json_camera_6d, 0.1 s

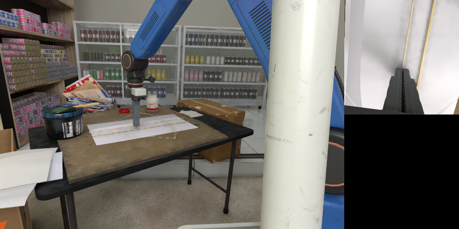R -163 39 923, -3 96 28, 49 25 -83, 2. Camera 327, 3 -96 -27
{"arm": {"position": [-0.163, 0.039, 0.923], "rotation": [0.869, -0.114, 0.482, 0.495, 0.254, -0.831], "gripper": 0.002}}

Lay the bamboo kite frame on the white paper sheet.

{"arm": {"position": [-0.163, 0.041, 0.924], "rotation": [0.869, -0.113, 0.482, 0.495, 0.254, -0.831], "gripper": 0.020}}
